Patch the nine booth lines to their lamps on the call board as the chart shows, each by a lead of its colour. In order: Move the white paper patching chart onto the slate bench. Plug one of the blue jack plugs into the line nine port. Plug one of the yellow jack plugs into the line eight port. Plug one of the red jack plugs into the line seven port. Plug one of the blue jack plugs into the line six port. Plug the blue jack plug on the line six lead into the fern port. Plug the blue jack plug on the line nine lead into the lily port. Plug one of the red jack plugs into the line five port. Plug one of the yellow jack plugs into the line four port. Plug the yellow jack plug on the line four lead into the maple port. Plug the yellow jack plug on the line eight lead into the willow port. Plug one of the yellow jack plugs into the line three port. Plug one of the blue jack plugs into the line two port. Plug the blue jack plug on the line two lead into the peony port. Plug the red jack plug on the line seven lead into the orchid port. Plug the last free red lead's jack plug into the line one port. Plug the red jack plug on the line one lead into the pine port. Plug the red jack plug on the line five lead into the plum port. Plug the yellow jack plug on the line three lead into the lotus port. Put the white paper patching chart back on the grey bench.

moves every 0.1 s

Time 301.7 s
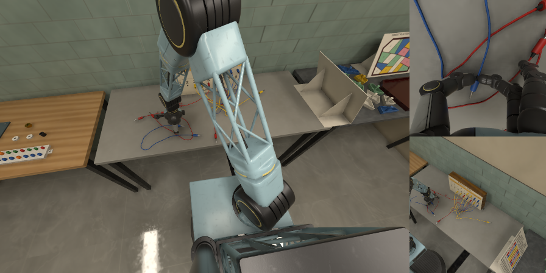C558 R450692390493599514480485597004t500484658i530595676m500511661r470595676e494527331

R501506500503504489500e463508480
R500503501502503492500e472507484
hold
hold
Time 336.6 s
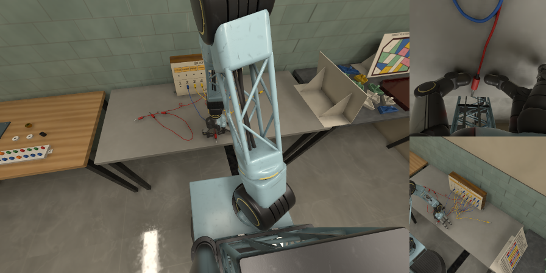C558 R514694374506600494597495522023t500475658i530624657m500521660r470625657e507521329

R501503499m500495500
Rt500503501m500495500
R501502500t500502501m500495500
R501502500t500503501m500495500
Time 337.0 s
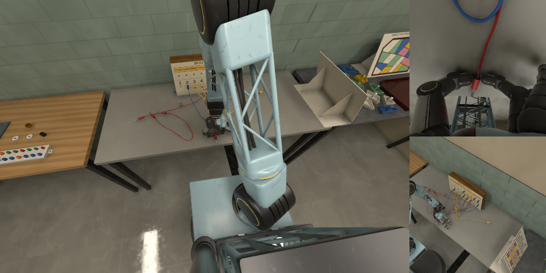C558 R514694374506600494597495522014t500479657i530624657m500516660r470625657e507521329

Rt500503501m500495500
Rt500499500m500499499
Rt500503498i500497503m500492495r500498502
R501500500t500508495i500494505m500485490r500495505
R500496500t500511494i500493506m500481488r500492507
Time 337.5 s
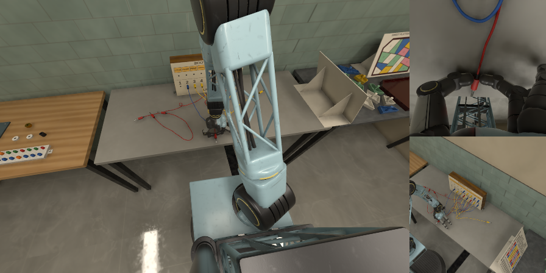C558 R515694374506600494597495522009t500480657i530622659m500512659r470623659e507521329

R500492499t500511494i500492506r500492507
R500489499t500512494i500492506m500482490r500492506
R500486500t500513494i500492506r500491506
R500484501i500492505r500493505
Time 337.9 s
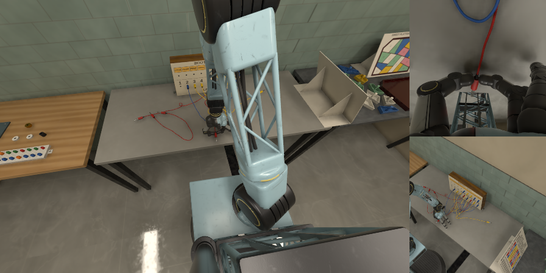C558 R515690374506600495597495522007t500481657i530613666m500512659r470612667e507518325

R500483500i500492505r500492505
R500484500i500492505r500492505
R500490500i500492505m500481489r500494503
Ri500492504r500495503
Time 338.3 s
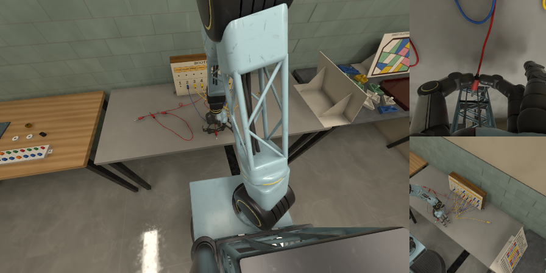C558 R514684374506600495597495522007t500481657i530604672m500512659r470604672e509515320

Ri500493504r500496502
Ri500495502r500495502
R500498500i500496502r500497501
R500490501500498500500r500497501
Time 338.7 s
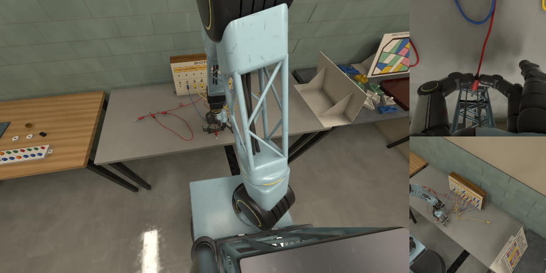C558 R515684374507600494597495522007t500481657i530596676m500512659r470598675e509515320

R500479503500496500500r500496501
R500463508500489501500
R499451515499482502500
R498443521499474503500
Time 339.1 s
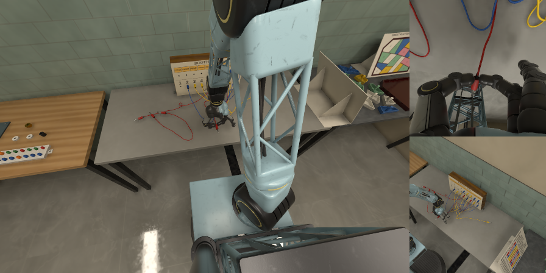C558 R514670377506600495593496536007t500481657i530595676m500512659r470594676e516509310

R498441525499468503500
R497443525498464503500
R497448524497463503500
R497456523497462503500
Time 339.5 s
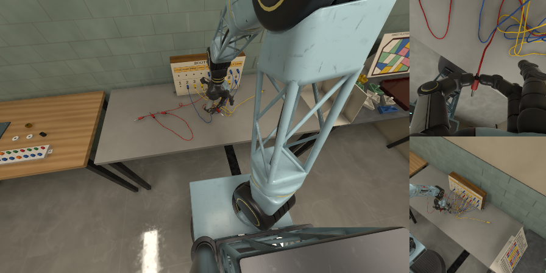C558 R513646387504600496565501576007t500481657i530595676m500512659r470594676e526505302

R496462522497462503500
R496468520496462503500
R496472519495462502500
R496478517495462502500
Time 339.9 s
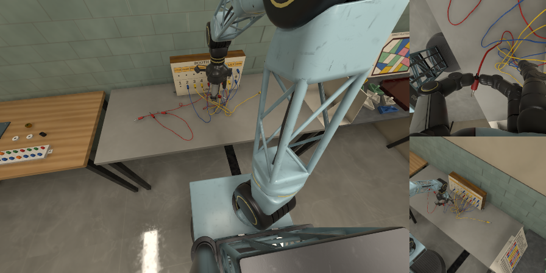C558 R512632395503600493515507599007t500481657i530595676m500512659r470594676e528505303

R495482517496463501500
R494485516496463501500
R494489516496463500500
R494494515496463500500e491506514
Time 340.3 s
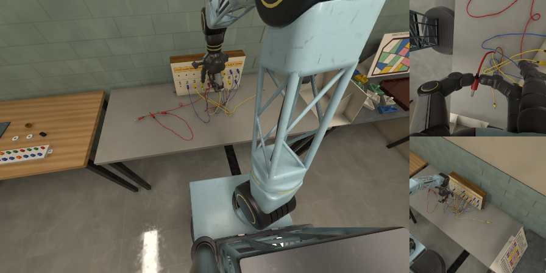C558 R510625402507599489462512592007t500481657i530595676m500512659r470594676e527506308

R493497515496463499500
R492500515496463498500
R493502517497463498500t500512493m500482490
R493506518497463498500
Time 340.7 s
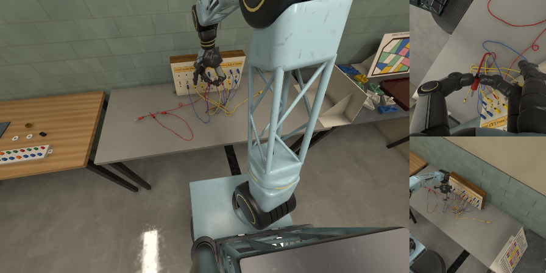C558 R507625409515598490421518558007t500481657i530595676m500512659r470594676e523509314

R491510518498463497500
R491514521498463496500
R491518524499462496500
R490525530499462497500
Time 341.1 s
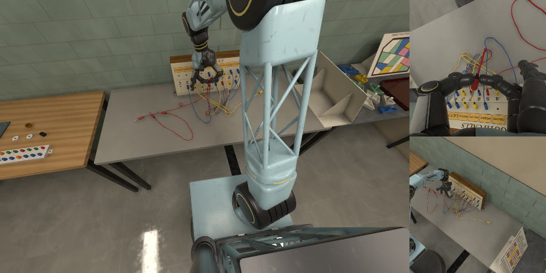C558 R504630418523597496403524508007t500481657i530595676m500512659r470594676e520513322

R489531536500464497500
R489537544501468497500
R489539548501472497500
R491535545501480498500
